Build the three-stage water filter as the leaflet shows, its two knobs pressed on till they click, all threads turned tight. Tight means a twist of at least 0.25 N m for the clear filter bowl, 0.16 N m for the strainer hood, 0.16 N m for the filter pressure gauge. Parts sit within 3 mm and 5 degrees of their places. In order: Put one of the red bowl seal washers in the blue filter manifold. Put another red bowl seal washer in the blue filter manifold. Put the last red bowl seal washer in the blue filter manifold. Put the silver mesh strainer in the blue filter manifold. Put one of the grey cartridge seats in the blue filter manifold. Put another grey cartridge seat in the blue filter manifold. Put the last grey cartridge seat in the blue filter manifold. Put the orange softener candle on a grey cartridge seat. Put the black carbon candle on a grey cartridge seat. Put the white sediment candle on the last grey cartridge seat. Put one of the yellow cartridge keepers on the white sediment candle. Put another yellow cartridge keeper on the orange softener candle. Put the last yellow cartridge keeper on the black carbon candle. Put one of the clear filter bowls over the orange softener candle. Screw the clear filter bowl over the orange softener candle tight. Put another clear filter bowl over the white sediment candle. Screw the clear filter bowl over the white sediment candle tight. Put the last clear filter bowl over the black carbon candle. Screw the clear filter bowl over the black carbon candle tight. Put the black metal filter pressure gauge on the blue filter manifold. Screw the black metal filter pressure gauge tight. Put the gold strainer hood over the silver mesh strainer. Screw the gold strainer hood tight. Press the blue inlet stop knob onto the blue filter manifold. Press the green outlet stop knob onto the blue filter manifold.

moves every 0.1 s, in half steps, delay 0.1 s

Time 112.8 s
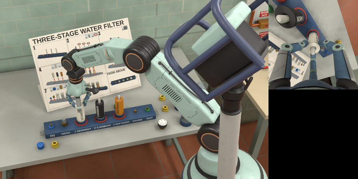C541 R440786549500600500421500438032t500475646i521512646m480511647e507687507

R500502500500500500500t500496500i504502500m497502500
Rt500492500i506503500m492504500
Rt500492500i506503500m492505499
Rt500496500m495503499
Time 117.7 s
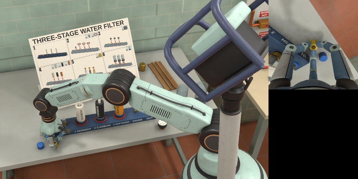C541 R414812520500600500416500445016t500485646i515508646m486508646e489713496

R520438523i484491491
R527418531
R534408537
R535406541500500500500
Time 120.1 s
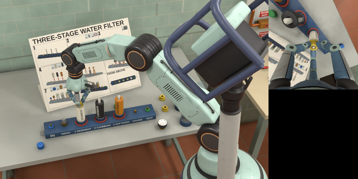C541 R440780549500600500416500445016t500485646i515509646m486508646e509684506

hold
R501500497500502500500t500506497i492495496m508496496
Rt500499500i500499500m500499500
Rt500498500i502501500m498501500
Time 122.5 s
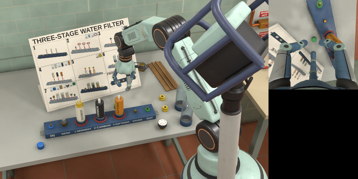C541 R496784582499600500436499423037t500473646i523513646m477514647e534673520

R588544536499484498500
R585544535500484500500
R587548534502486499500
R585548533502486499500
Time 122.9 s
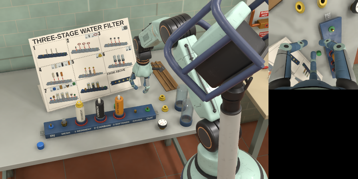C541 R515794590499600500446499416037t500473646i523513646m477514647e540676527

R585548533500486500500
R578544531500488500500
R566538526502492499500
R548532518501494497500
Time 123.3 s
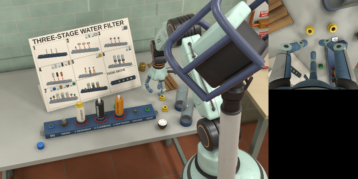C541 R533804596499600500453499412037t500473646i523513646m477514647e547680535

R531524511
R515512506500498500500
hold
R500500500
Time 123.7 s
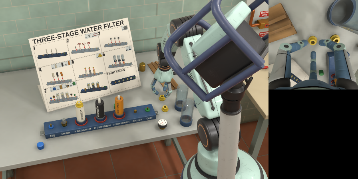C541 R537807597499600500455499411037t500473646i523513646m477514647e548682537

hold
R500502500
R500508500
R500516500
R501524502
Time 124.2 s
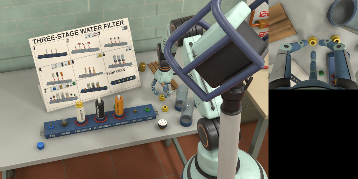C541 R537809598500600500455500411037t500473646i523513646m477514647e548683538

R501526502
R498520501
R498514501
R500508500
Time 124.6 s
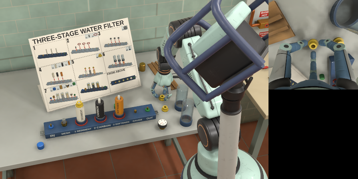C541 R537813598500600500455499411037t500473646i523513646m477514647e547686540

hold
hold
Rt500504500i496498500m504497500
R500500500500502500500
hold
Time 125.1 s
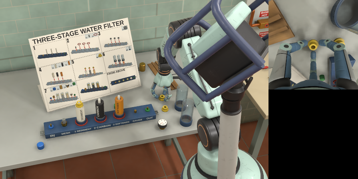C541 R537814598500600500455500411034t500475646i522512646m479513647e547686540

Rt500504500i496498500m504497500
Rt500504500i496498500m504498500
Ri496498500m504498500
Rt500504500i496498500m505498500
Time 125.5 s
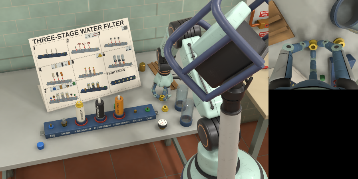C541 R537814598500600500454500411024t500480646i517510646m483510647e547686540

R500500500500498500500t500504500i496498500m504498500
Ri496498500m505497500
Rt500502499i496497498m504497498
Rt500506497i490494494m510494494
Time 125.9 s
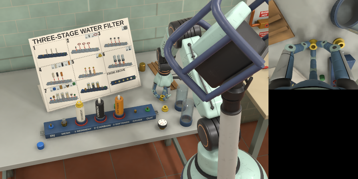C541 R537814598500600500455500411019t500482647i515509647m486509648e547686540

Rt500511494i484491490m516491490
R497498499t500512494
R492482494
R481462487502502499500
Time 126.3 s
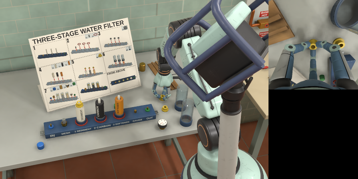C541 R537813597500600500455499411016t500483646i514508646m487507646e547685539

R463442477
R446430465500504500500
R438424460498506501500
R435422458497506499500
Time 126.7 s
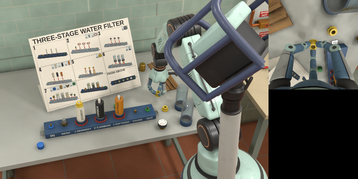C541 R527800592500600501453500412016t500483646i514509646m487506646e544675529

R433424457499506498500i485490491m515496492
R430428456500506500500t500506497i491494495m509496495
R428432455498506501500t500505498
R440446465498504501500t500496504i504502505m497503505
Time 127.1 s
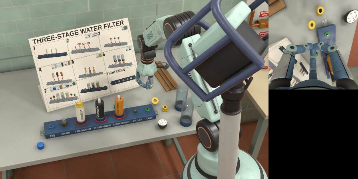C541 R512783582500600501449501414000t500491642i506503642m495502642e540668517

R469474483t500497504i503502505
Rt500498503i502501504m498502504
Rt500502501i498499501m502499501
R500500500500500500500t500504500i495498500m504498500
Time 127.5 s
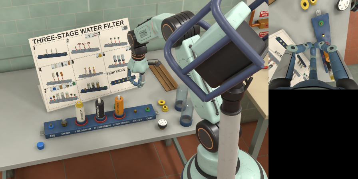C541 R506778579500600500448500415005t500488646i509505647m492504647e539667515

Rt500504500i495498500m504498500
R502498499500502500500t500493500i507505500m492505500
R513496500500514500500t500483500i516510499m483510499
R528494501500528500500
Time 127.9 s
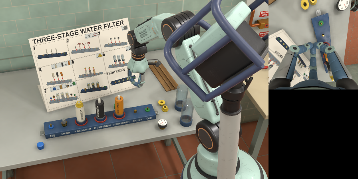C541 R506778579500600500446500416006t500487646i509505647m491505647e540666514

R551502500500552500500i511506500
R568514500500572500500
R571524499500582500500
R570532500500586500500
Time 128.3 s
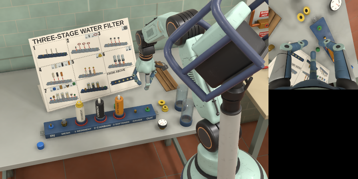C541 R518779579500600500415500447037t500474647i522513647m477513646e545664514

R567548499500588500500
R563560498499586498500
R559564499499588498500
R552566499500588500500
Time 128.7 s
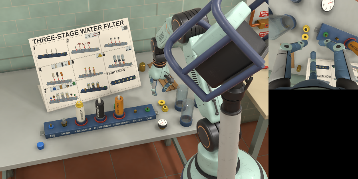C541 R532790578500600500401500511037t500473647i523513647m477513646e548666520

R535566499502584499500
R521562499501576497500
R508546499499556498500
R502530499500534500500
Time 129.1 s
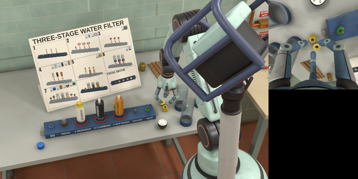C541 R539804578500600500424500565037t500473647i523513647m477513646e548672527

R500514500500516500500
hold
hold
R500508500
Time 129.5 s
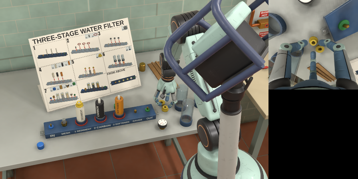C541 R539807578500600500432500573037t500473647i523513647m477513646e548673528

R498518501
R499524503
R501526502
R500520500
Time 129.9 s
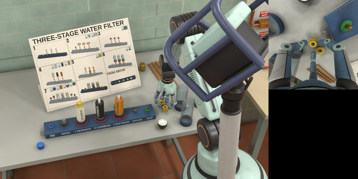C541 R539811578500600499432501573037t500473647i523513647m477513646e547676531

R500514500
hold
hold
R498500501
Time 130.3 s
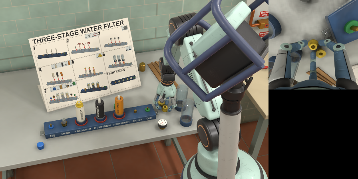C541 R539814578500600500432500573037t500473647i523513647m477513646e547677532

hold
R500500500
hold
Rt500505500i496497500m504498500
hold
Rt500505500i495497500
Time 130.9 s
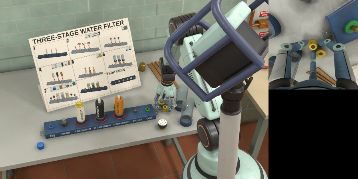C541 R539814578500600500432500573034t500476647i521512647m478513646e547677532

Rt500505500i495498500m504498500
Rt500505500i495498500m504498500
Rt500505500i495498500
Rt500505500i495497500m504498500
